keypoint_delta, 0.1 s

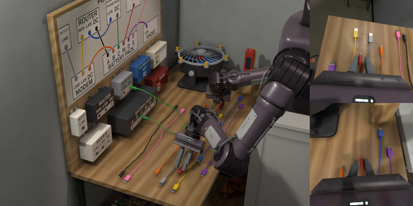R 301 1058 1811, 19 82 54, 94 0 -34, 20. L 91 1056 1326, -36 81 -46, -88 -12 46, 20. Base. Camera 1085, 0 50 86, 100 1 0

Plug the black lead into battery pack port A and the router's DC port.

R487471496493498504502498502 L486471497493500506500501500
